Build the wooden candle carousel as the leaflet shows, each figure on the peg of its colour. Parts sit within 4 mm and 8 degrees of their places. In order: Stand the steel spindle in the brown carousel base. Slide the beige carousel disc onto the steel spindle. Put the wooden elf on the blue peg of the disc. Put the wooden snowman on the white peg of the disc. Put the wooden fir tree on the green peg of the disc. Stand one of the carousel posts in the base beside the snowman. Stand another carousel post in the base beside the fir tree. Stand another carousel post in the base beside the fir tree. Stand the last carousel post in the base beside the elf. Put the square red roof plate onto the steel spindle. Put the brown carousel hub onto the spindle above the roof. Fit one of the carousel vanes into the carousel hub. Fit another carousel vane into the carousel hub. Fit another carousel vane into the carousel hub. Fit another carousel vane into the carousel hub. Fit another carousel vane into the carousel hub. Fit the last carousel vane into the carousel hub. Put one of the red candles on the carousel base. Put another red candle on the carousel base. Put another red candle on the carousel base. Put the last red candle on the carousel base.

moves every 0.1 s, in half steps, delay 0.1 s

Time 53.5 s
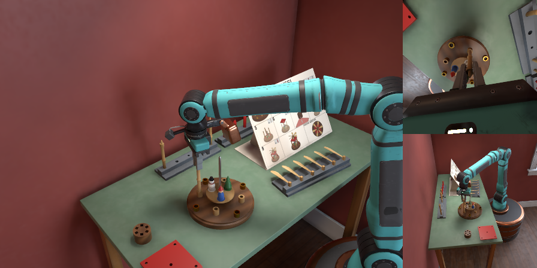C534 R488702498500600500463500593014

R503526499
R502522501
hold
R502506501
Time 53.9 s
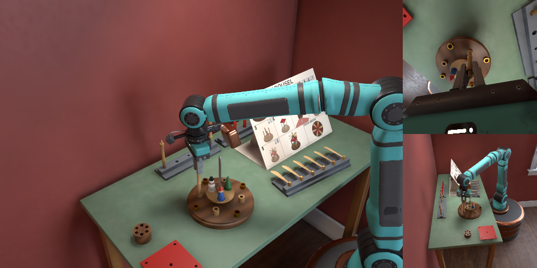C534 R488706498500600500463500593014

R503500499500500500500
hold
hold
R503498499500500500516
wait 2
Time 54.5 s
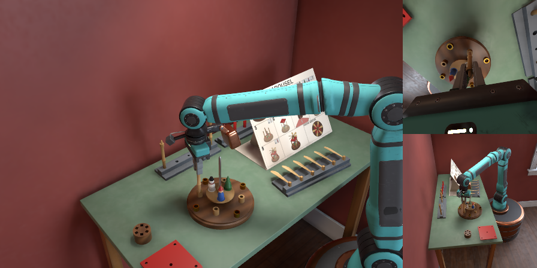C534 R488706498500600501463500593022

hold
R503490499
R503478499
R503454499
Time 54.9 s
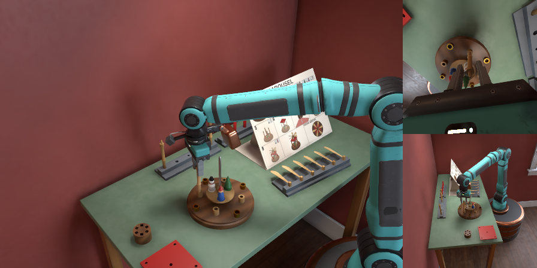C534 R488706498501600500463500593030

R503428499
R500416504
R491418513
R473432535
